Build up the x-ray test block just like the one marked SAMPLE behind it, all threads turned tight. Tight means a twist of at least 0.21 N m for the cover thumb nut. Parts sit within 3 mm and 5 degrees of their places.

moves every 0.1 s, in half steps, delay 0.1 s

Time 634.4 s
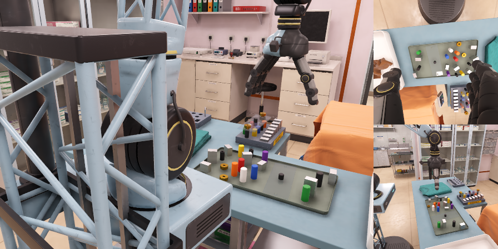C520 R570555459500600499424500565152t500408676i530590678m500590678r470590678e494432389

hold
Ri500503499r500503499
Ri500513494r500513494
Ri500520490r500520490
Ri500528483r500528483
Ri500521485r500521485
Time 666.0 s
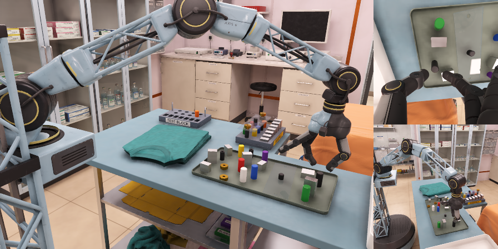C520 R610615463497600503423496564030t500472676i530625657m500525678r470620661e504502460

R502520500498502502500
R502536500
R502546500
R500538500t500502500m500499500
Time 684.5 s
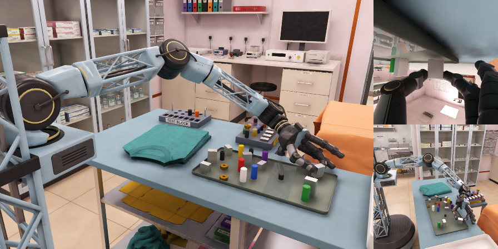C520 R614625480541541419589502546030t500471675i530596676m500525678r470595676e486540523

hold
R500500500t500510497i500499500m500484495
Rt500504499m500494499
Rt500499500i500501500m500501500
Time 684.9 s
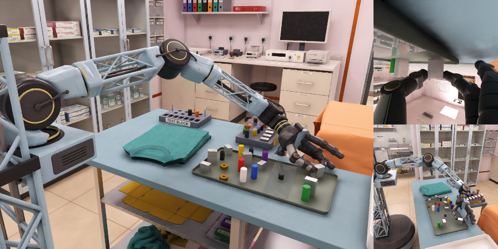C520 R614626480541542419589502546030t500471675i530595676m500525678r470595676e486539523

Ri500501500
Rt500499500
Rt500499500m500500499
Rt500497500m500502500
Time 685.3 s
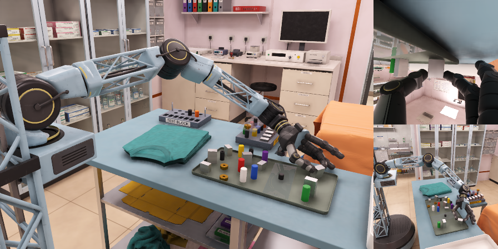C520 R614626480541542419589502546034t500469676i530596676m500527678r470595676e486539523

Rt500492500i500509495m500508500r500510495
Rt500491500i500517490m500509500r500517491
Rt500495500i500517490m500506500r500520488
Ri500516489r500516489
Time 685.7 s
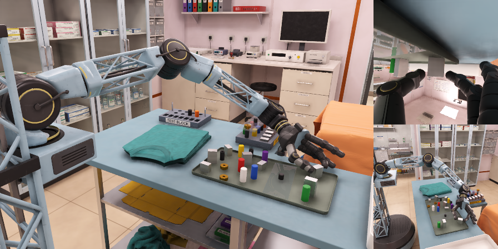C520 R614626480541542419589502546048t500462676i530607670m500534678r470607670e486539523

Ri500513490r500512491
R500496500i500510492r500509493
R500474500i500506495
R498448500500498500500t500502500i500503497m500498500r500503497
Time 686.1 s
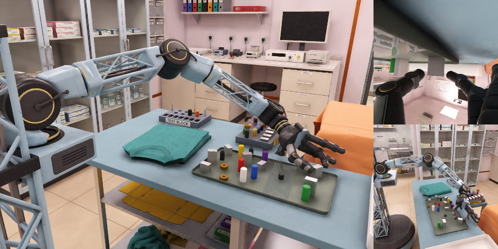C520 R614625480541542419589502546050t500462676i530623659m500535678r470623659e486539523

R498422500499492504500t500505500m500495500
R498412500498484511500t500508500r500502498
R499430496494468525500t500505500m500495500
R497456496492450538500t500505500m500495500
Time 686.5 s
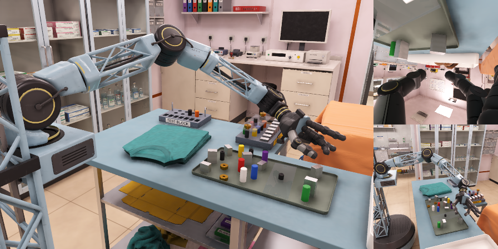C520 R614610480545543422585507552041t500467676i530624657m500531678r470622659e482528523

R495474497495442545500t500504500m500495500
R495474497500442547500t500504499i500499501m500495499r500502498
R497474494504446546500t500501500i500501500m500499500
R499478496507452543500t500502500i500500501m500498500
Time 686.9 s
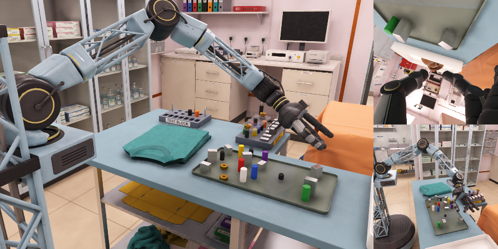C520 R614605480556557440552532579031t500471675i530624657m500525678r470622660e478505517

R501482496511458541500t500500501m500500501r500503497
R501490494512464538500t500502500m500497500e529434384
R503498493512468537500t500501500i500500499m500501500r500505496e531456395
R503504495514468536500i500502498m500501500e534474401
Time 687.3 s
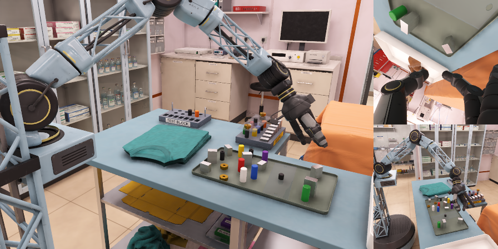C520 R614603479552575460517537591029t500472676i530623659m500524678r470621660e481487496

R505506493516470538500i500503497r500504497e540488398
R505508491519472539500i500503497r500501499e544504401
R505512495519474541500i500504496e550520409
R507516495522474545500e557542416
